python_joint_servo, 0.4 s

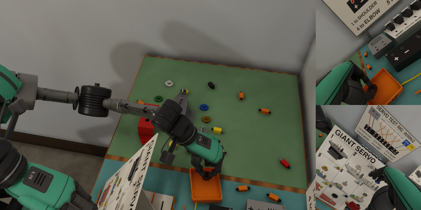R joints 121 38 -54 113 -102 115 -114, 486 -104 1053, 0 0 -100, 100 0 0, 96, tips 15 -12 123, 21 106 124, 4 106 125, -13 107 122, -28 104 102. L joints 85 23 -39 78 32 -86 30, 736 160 853, 5 0 -100, -100 -2 -5, 1, tips 15 -36 124, 16 -58 125, 7 -44 67, -10 -41 60, -21 -40 54. Torso joints 96. Base. Camera 727 -358 1645, -16 67 -72, 98 22 -1
right.servo_j([2.108, 0.662, -0.940, 1.979, -1.787, 2.008, -1.986])
right.gripper.move(0.096)
right.move_thumb(0.015, -0.012, 0.123)
right.move_index(0.021, 0.106, 0.124)
right.move_middle(0.004, 0.106, 0.125)
right.move_ring(-0.013, 0.107, 0.122)
right.move_little(-0.028, 0.104, 0.102)
left.servo_j([1.479, 0.397, -0.682, 1.357, 0.560, -1.507, 0.523])
left.gripper.move(0.001)
left.move_thumb(0.015, -0.036, 0.124)
left.move_index(0.016, -0.058, 0.125)
left.move_middle(0.007, -0.044, 0.067)
left.move_ring(-0.010, -0.041, 0.060)
left.move_little(-0.021, -0.040, 0.054)
torso.move(0.096)
base.move(0.000, 0.000, 0.000)

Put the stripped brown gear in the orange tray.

left.servo_j([1.471, 0.396, -0.683, 1.364, 0.559, -1.504, 0.522])
left.gripper.move(0.000)
left.move_thumb(0.015, -0.039, 0.123)
left.move_index(0.016, -0.055, 0.124)
left.move_little(-0.021, -0.041, 0.053)
